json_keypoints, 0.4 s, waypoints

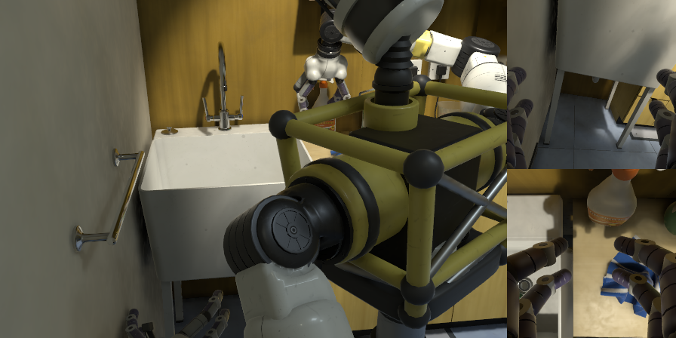R 766 -515 964, 34 -20 -92, -54 -84 -1, 72, tips 29 -49 234, 29 49 235, -29 49 235, -29 -48 235. L 454 316 626, 75 -65 -7, -62 -74 25, 202, tips 29 117 235, 29 -117 234, -29 -117 234, -29 117 234. Camera -490 784 1474, 73 -56 -39, -62 -78 -3
{"right": {"points": [726.2, -491.5, 1074.8, 791.2, -476.4, 965.0, 741.7, -554.0, 963.6], "thumb": [29.5, -49.2, 234.4], "index": [29.5, 48.5, 234.6], "middle": [-29.5, 48.5, 234.5], "ring": [-29.5, -48.5, 234.6]}, "left": {"points": [363.4, 395.1, 634.9, 384.7, 234.2, 653.6, 522.8, 398.8, 599.0], "thumb": [29.5, 116.9, 234.5], "index": [29.5, -116.9, 234.5], "middle": [-29.5, -116.9, 234.5], "ring": [-29.5, 116.9, 234.5]}}

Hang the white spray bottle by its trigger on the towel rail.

{"right": {"points": [723.5, -549.3, 1073.7, 791.3, -534.8, 965.5, 746.3, -615.0, 965.6], "thumb": [29.5, -49.5, 234.3], "index": [29.5, 48.9, 234.5], "middle": [-29.5, 48.6, 234.5], "ring": [-29.5, -48.5, 234.5]}, "left": {"points": [363.8, 394.8, 634.8, 385.1, 233.9, 653.6, 523.1, 398.6, 599.0]}}
